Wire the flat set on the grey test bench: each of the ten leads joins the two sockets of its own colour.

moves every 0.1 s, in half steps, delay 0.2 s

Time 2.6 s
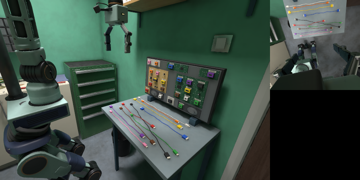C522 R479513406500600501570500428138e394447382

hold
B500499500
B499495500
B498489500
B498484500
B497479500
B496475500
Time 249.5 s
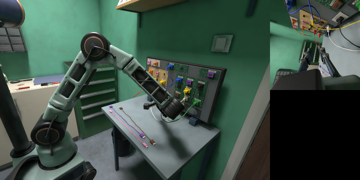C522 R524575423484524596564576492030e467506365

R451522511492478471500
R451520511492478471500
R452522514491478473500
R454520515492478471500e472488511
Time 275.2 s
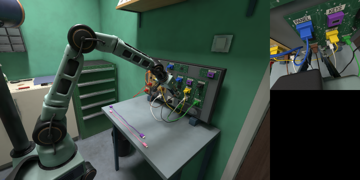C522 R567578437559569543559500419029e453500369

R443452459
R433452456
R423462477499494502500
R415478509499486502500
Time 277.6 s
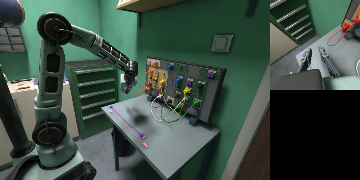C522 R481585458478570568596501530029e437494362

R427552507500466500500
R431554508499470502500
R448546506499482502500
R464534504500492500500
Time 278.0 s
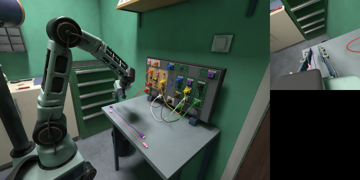C522 R464596459461570560584501554029e443496368

R482516502
hold
hold
hold
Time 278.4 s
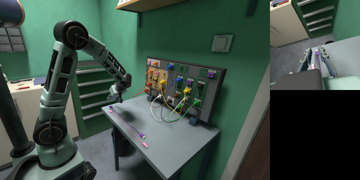C522 R458602460457570557581501559029e444497369

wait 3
R500522500502500501500
R499542502
R499552502503500499500
R498548499
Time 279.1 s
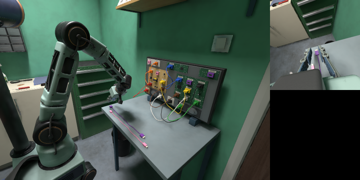C522 R458607460457569558581501559029e447498371

R501538498
R500528500
R500516500
hold
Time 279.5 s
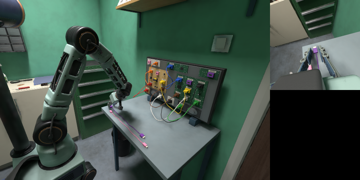C522 R458615460458569559581500559029e453501374

hold
R500500500500500500471
hold
hold
hold
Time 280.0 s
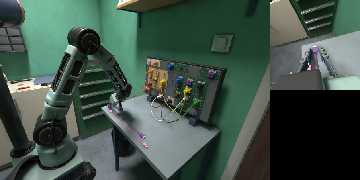C522 R458616460458569559581500559021e453501374

hold
hold
hold
hold
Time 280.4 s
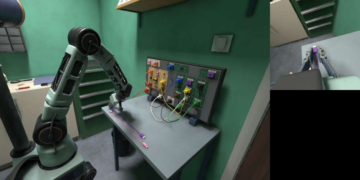C522 R458616460458569559581500559017e453501374

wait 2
R511472500500504500500
R526444499500508500500
R542424497498514499500
R555418497498522499500
R564416494500528500500
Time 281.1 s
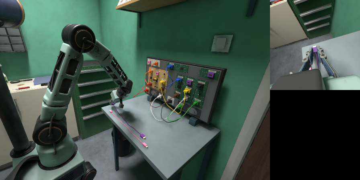C522 R463606460462570561584500554017e447498370

R571422493502532501500
R576430490499534502500
R580436487499534502500
R584442482500534500500
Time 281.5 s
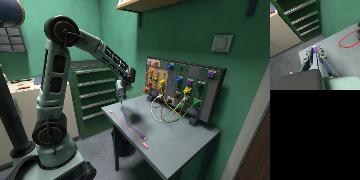C522 R481586458479570568596501529017e438494363

R586448477500536500500
R585454474500536500500
R583460472501536498500
R585464468501538498500
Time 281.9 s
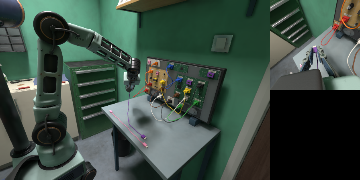C522 R497576453495570571600501506017e433493359

R582470463500538500500
R583476461500536500500
R582480458500536500500
R584482453498538499500
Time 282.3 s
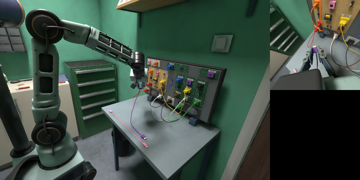C522 R515569445515569570598501478017e432492357

R585484451499538497500
R584488448501536498500
R585488444500536500500
R586488441500536500500
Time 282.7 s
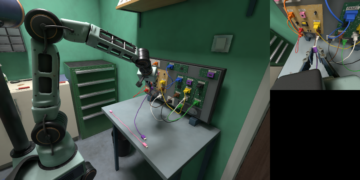C522 R534566434534569564588501452017e433492357

R588486441501536498500
R589480446501534498500
R586472453500532500500
R583462467500528500500
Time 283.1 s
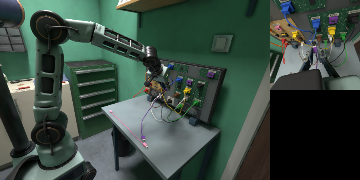C522 R555561420551569551570501429017e438493358

R574456485499522497500
R558460498499514497500
R537472510501506498500
R519484507
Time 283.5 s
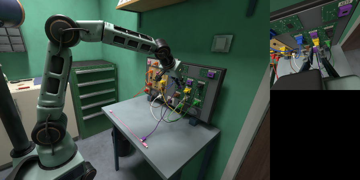C522 R569554417557570544560501420017e445496362

hold
hold
hold
hold
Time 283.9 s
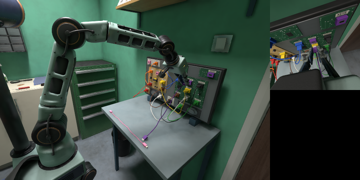C522 R571552418558569544560501420017e447496363

hold
hold
hold
R506498507
R514498514500502500500
